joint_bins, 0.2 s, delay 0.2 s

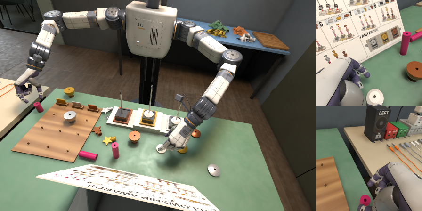R joints 56 77 -64 100 -131 50 -90, 601 -451 864, 32 32 -89, 71 -70 0, 26, tips 15 18 125, 15 75 125, 6 43 75, -10 40 66, -21 39 60. L joints 85 43 -98 70 113 -37 8, 691 195 850, -12 -44 -89, -97 26 1, 41, tips 15 -8 124, 15 -85 126, 6 -43 74, -10 -40 66, -22 -39 60. Torso joints 614. Base. Camera 1067 156 1417, -72 -2 -69, -14 98 12

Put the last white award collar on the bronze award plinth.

128 128 128 128 128 128 128 68 128 128 128 128 128 128 128 128 128 128 128 128 128 128 128 128 128 128 128 128 128 128 111 128 128 128 128 128 128 128 128 128 128 128 128 128 128 128 128 128 128 128
